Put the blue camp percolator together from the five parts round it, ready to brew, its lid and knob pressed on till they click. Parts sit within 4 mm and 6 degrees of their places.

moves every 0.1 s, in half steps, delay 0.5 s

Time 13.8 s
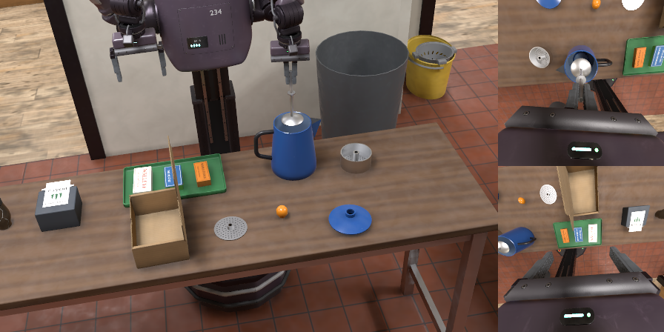C539 R409715616500600500401500485110e356649669 L512749648500600500400500502009e564669701

L498578502e509542466
L500576502e513556466
L500574502e509552468
L500562502e504542476
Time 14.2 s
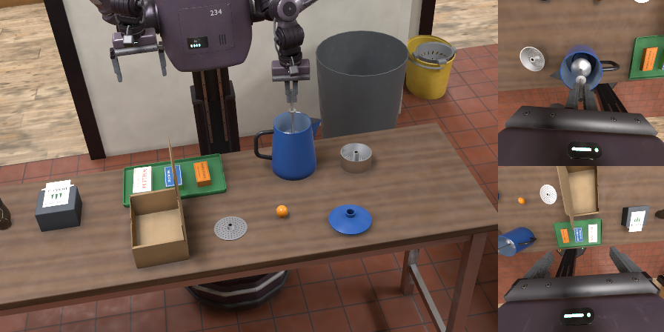C539 R409716616500600500401500485110e356649669 L512765648500600500400500502009e566676695

L500548502e502534484
L498534502e504530490
L498524502e504524494
L500514502
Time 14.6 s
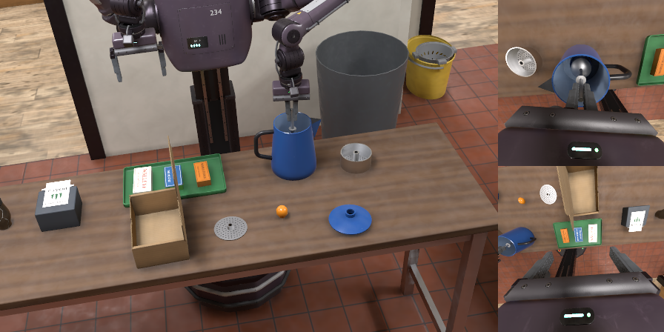C539 R409715616500600500401500485110e356649669 L512782649500600500400500502009e568685687

hold
hold
hold
L500500502500500500536
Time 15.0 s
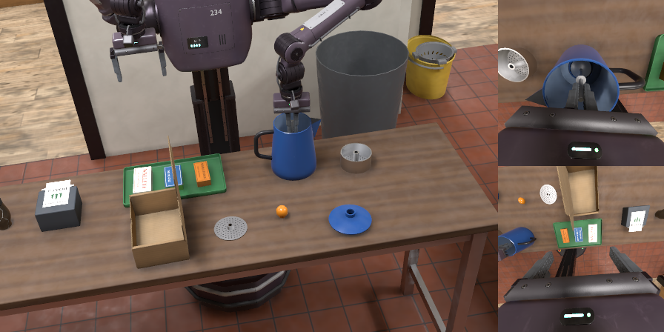C539 R409715616500600500401500485110e356649669 L511792649500600500400500502009e569693683

hold
hold
hold
hold
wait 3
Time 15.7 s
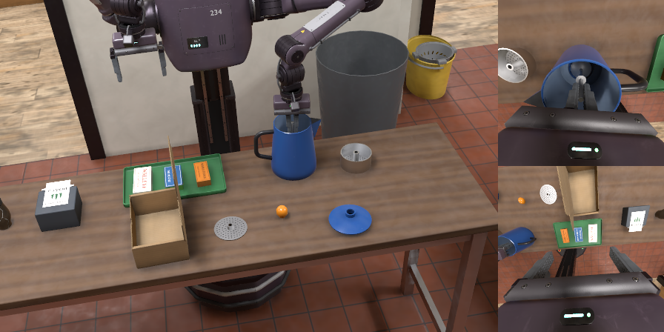C539 R409716616500600500401500485110e356649669 L512793648500600500400500502009e569695683

hold
hold
L498468502
L500432502
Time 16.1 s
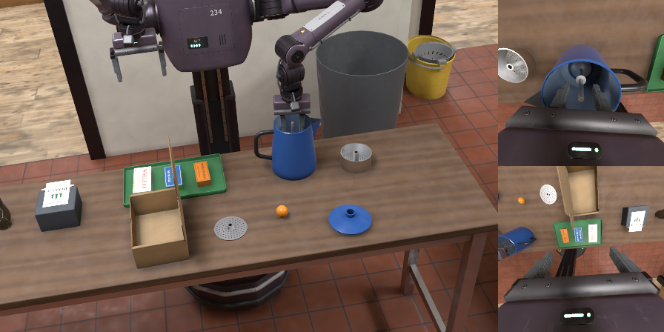C539 R409716616500600500401500485110e356649669 L512793648500600500400500502045e569695683

L502414500500492500500
L508412492500484500500
L520432472500480500500e496474516
L535460451502476500500e490470502
L549494431502470500500e486476488
L557518419500468498500e490492478
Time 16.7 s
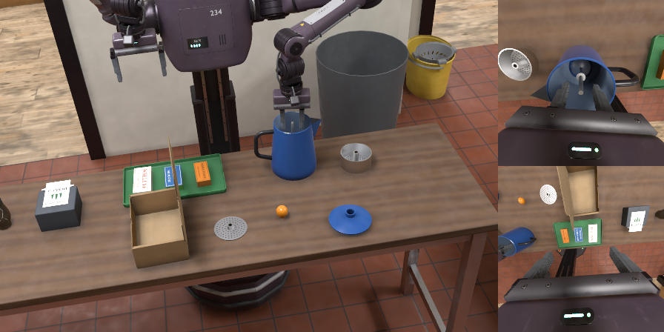C539 R409716616500600500401500485110e356649669 L512786648500600500400500502045e570692686

L563536423500466498500e491506470
L567546433498466500500e498522476
L575554457498466500500
L582560487498468500500
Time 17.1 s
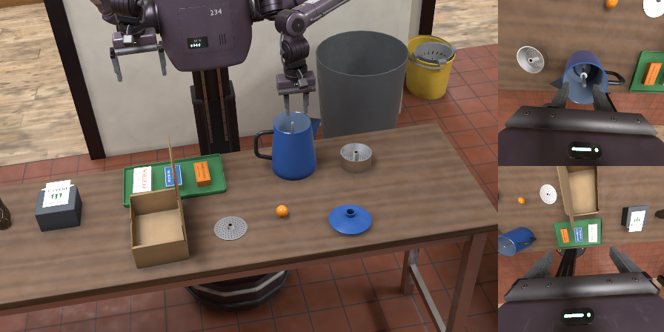C539 R409715616500600500401500485110e356649669 L516771642500600500401500487045e570687690

L582558523498476498500
L575554551500484498500
L567550571500492500500
L561548579e526560588
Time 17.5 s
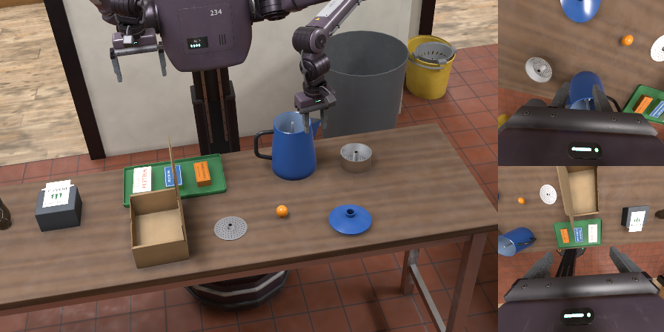C539 R409716616500600500401500485110e356649669 L530777625500600501407500463045e568688684

L555552577e520564590
L549558571e511552578
L535554549e505530548
L520546526e502514520
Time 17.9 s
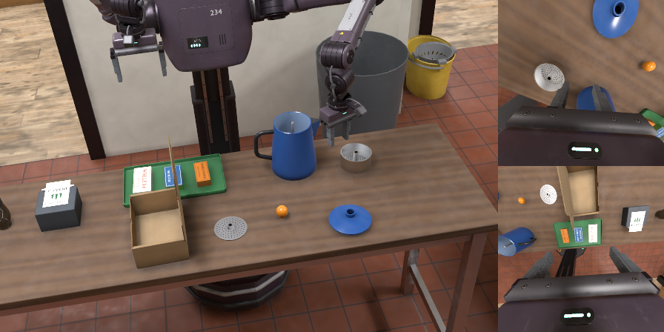C539 R410716616500600500401500485110e356649669 L547789628500600501416500446045e573696692

L506526512e500504504
L500508504e500500500
Le500500498
hold
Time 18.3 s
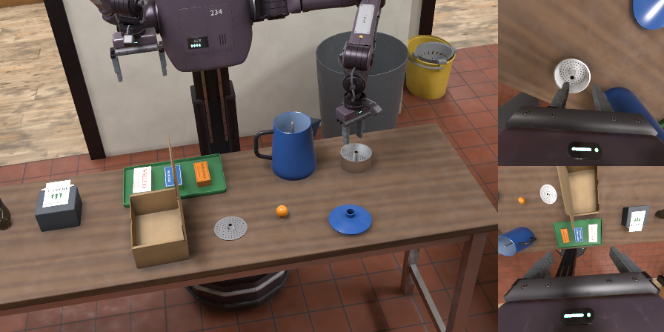C539 R410715616500600500401500485110e356649669 L560801644499600500416500445045e577709711

hold
hold
L498502500
hold
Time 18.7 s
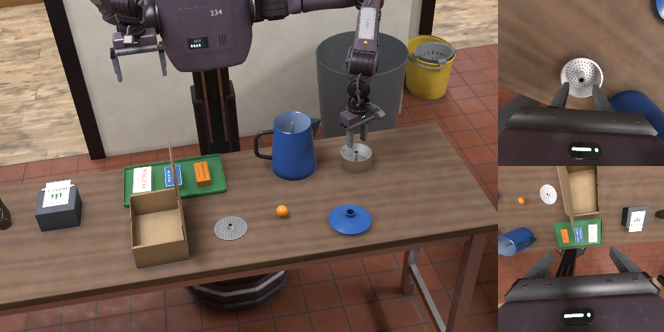C539 R410716616500600500401500485110e356649669 L563807648500600501416500445045e577711714

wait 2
L498522500
L498546500
Re502498500 L498560502e500510480
L498560502498500500500e498514482
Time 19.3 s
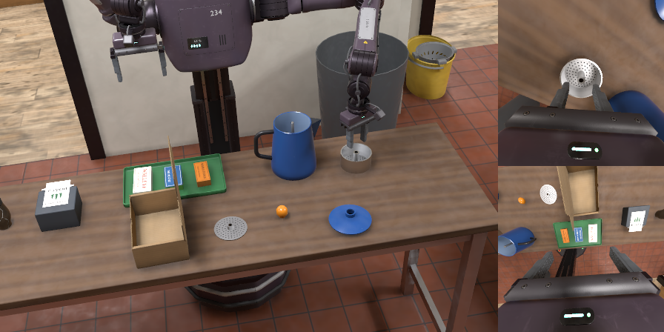C539 R410716616500600500401500485110e356650669 L562807648500600501416500445045e577711714

L498550502e496510484
L498534500e498508486
L498518502
hold
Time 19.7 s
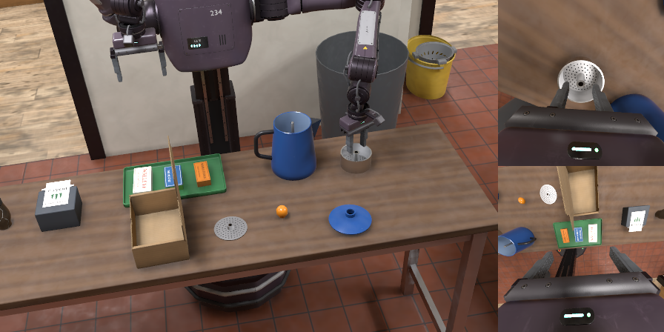C539 R410715616500600500401500485110e356650669 L562813647500600501416500445045e577710711

hold
hold
L498502502500500500460
L498502502500500500460
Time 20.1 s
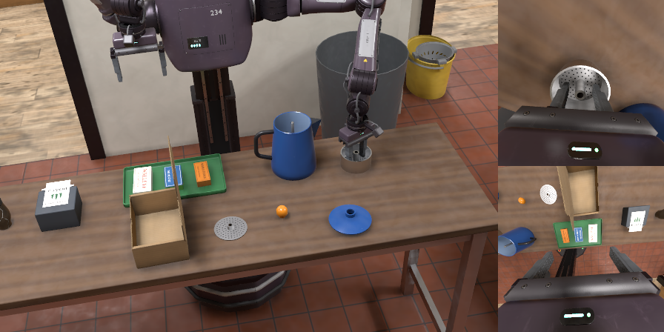C539 R410716616500600500401500485110e356649670 L562823647500600500416500445045e577713707

L498500502500500500460
hold
L500500502500500498460
L500502502500500498472
L498502502500500500500
hold
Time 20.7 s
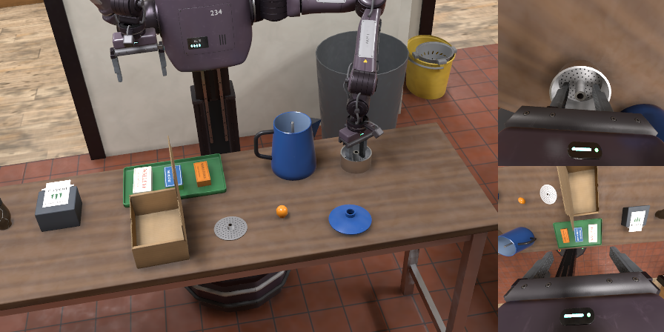C539 R410716616500600500401500485110e356649670 L562823647500600500416500445045e577713707

hold
hold
hold
hold
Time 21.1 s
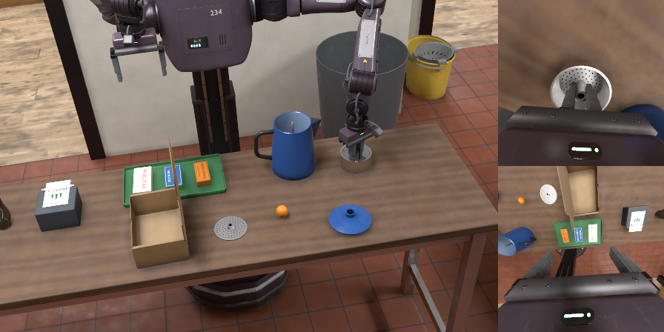C539 R410715616500600500401500485110e356649670 L562823647500600500416500445018e577713707

L498470500500502500500
L498436498500506500500
L492416488500510500500
L486408478500514500500
L481410462500516500500
L473420448500516500500
L467430435500516500500
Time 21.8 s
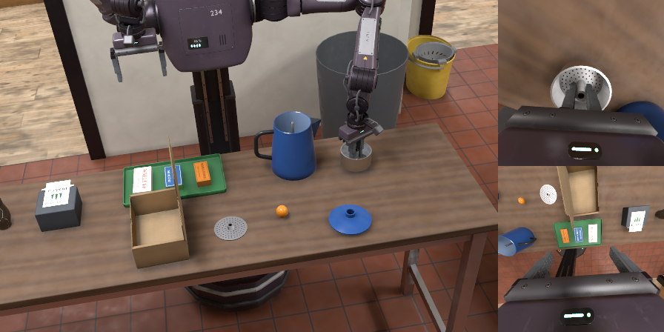C539 R410716616500600500401500485110e356649670 L562818647500600500416500446018e577713709

L461442427502516500500e487464420
L457452419500516500500e478448410
L457460417500516498500e470442411
L453464417500516498500e460444411
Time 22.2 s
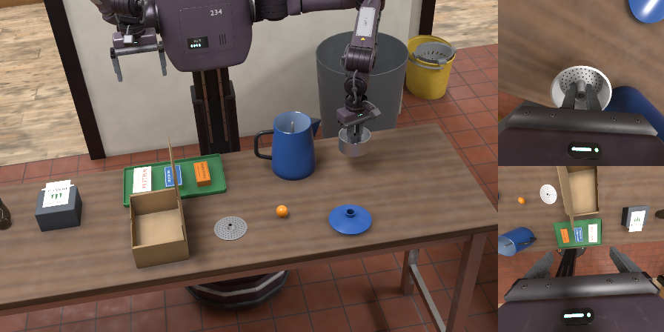C539 R410715616500600500401500485110e356649670 L559799641500600499410500455018e577711710

L449462423498516500500e455454419
L441458439498514500500e459462437
L435454463498514500500e461460453
L434452499498514500500e474456484
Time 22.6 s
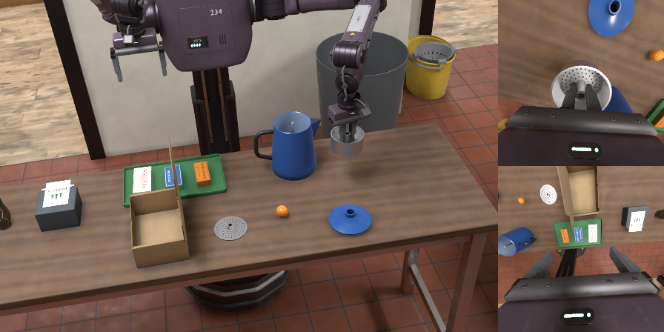C539 R410716616500600500401500485110e356649669 L551786624500600500406500467018e574703693

L435452533500514500500e486454508
L443458563500516502500e502466528
L451464581500516502500e509472540
L456470589500516500500e513476546
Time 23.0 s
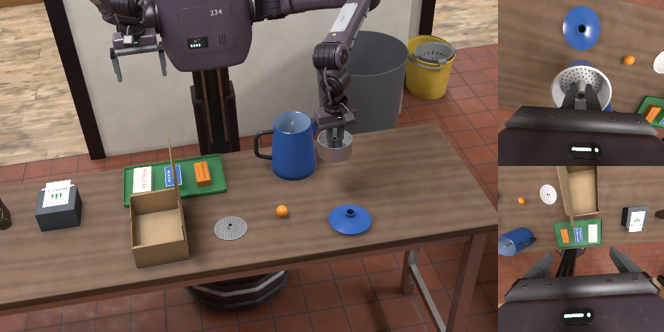C539 R410716615500600500401500485110e356649670 L539778608501600500402501478018e565692676

L458476593502516500500e515486546
L458488595502516502500e517500542
L458500593502516500500e517506534
L465522581500514500500e514514522
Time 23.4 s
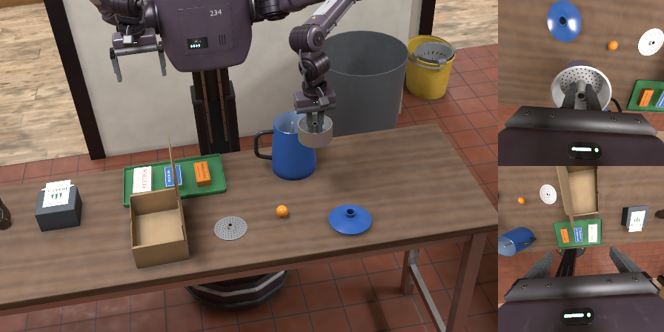C539 R409716616500600500401500485110e356649670 L526768617500600499401500489018e562683677

L473544564500512502500e512520512
L483552540502510502500
L494546518502508500500
L498528506
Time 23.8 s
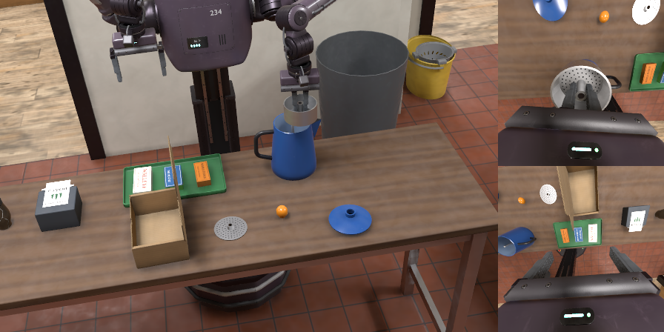C539 R409715616500600500401500485110e356649670 L516763636500600499400500502018e566680688

hold
hold
hold
hold
